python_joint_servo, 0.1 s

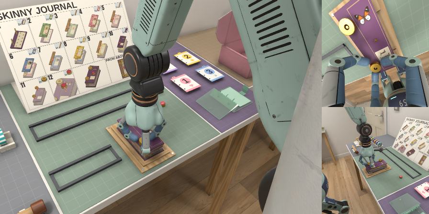R joints 1 25 127 0 19 147, 360 -10 44, 0 0 -100, -85 -53 1, 29, tips 0 -23 132, 20 10 132, -19 11 132. Torso joints 274. Base. Camera -40 278 582, 59 -50 -64, -59 -80 7
arm.servo_j([0.022, 0.442, 2.224, -0.005, 0.340, 2.571])
arm.gripper.move(0.029)
arm.move_thumb(0.000, -0.023, 0.132)
arm.move_index(0.020, 0.010, 0.132)
arm.move_middle(-0.019, 0.011, 0.132)
torso.move(0.274)
base.move(0.000, 0.000, 0.000)

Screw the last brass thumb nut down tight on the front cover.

arm.servo_j([0.021, 0.438, 2.226, -0.008, 0.339, 2.060])
arm.gripper.move(0.030)
arm.move_middle(-0.020, 0.012, 0.132)
